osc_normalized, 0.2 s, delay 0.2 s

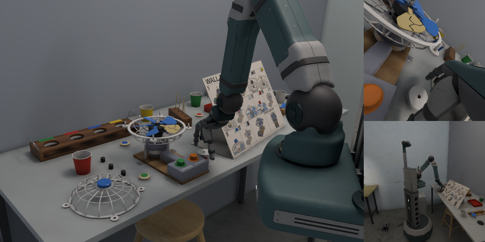R 364 -306 36, 0 0 -100, 68 -73 0, 68, tips 16 -10 123, 15 103 124, 6 44 74. Base. Camera 123 785 580, 26 -89 -37, -96 -29 2

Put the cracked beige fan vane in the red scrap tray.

[0.013, 0.005, 0.268, -0.002, 0.013, 0.012, 0.30, 0.001, 0.065, -0.087, 0.001, -0.062, -0.087, 0.000, 0.000, 0.000, 0.000, 0.000, 0.000]
